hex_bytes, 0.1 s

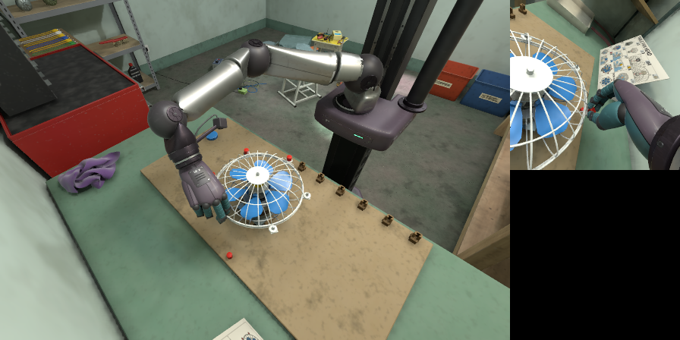R -101 480 286, 5 99 -9, 58 -10 -81, 4, tips 16 38 124, 24 56 125, 6 58 125, -10 40 59, -21 40 54. Base. Camera 626, -2 76 65, 100 3 0

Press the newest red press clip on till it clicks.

8017F8817800800800FFF800800800800800800800800800800800800800800800800800800
